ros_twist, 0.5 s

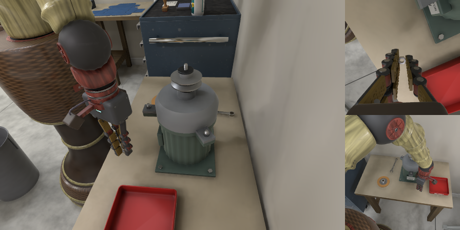R 576 -135 801, 0 0 -100, 100 4 0, 12. Camera 881 -316 1191, -45 60 -66, 83 55 -6

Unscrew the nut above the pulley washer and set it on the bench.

twist: {linear: {x: -0.011, y: -0.016, z: -0.108}, angular: {x: 0.00, y: 0.01, z: -0.19}}
gripper: {position: 0.009}
